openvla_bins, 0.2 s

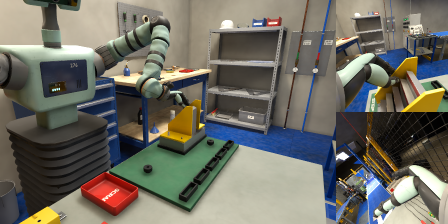R -286 -256 402, 100 7 4, 2 32 -95, 81, tips 13 -10 103, 18 89 104, 3 90 105. L 85 -15 864, 66 75 9, -38 44 -81, 0, tips 12 -33 104, 18 -45 106, 4 -46 105. Base. Camera 401, 0 -95 -30

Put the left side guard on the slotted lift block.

128 128 128 128 128 128 255 128 128 128 128 128 128 128 128 128 127 132 128 129 129 125 0 128 128 128 128 128 128 128 128 128 128 128 128
